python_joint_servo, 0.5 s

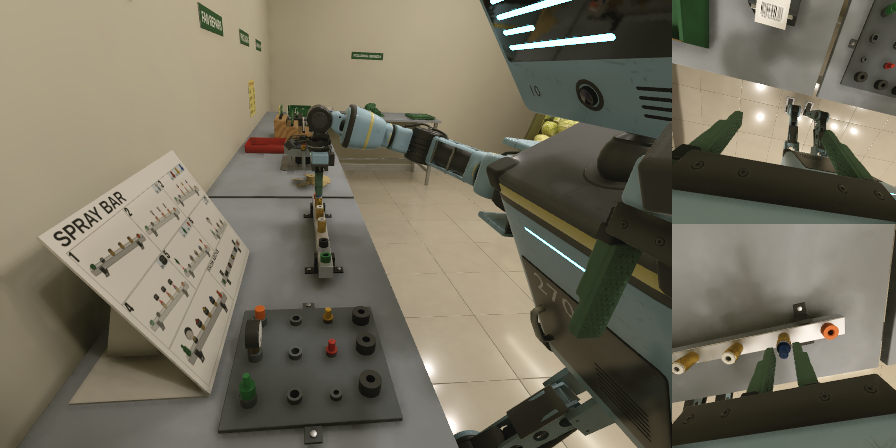R joints 125 78 -83 76 88 -103 -3, 466 -612 967, -1 0 -100, 1 -100 0, 25. L joints 153 56 -74 124 132 -113 79, 316 245 1147, 0 0 -100, 0 -100 0, 110. Torso joints 368. Base. Camera 521 351 1303, -11 -90 -42, -99 10 4
right.servo_j([2.189, 1.362, -1.455, 1.332, 1.536, -1.791, -0.046])
right.gripper.move(0.025)
left.servo_j([2.666, 0.976, -1.299, 2.159, 2.308, -1.964, 1.385])
left.gripper.move(0.110)
torso.move(0.368)
base.move(0.000, 0.000, 0.000)

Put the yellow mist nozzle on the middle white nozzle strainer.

right.servo_j([2.348, 1.313, -1.461, 1.413, 1.577, -1.943, 0.091])
left.servo_j([2.668, 0.974, -1.297, 2.156, 2.310, -1.966, 1.385])
torso.move(0.367)
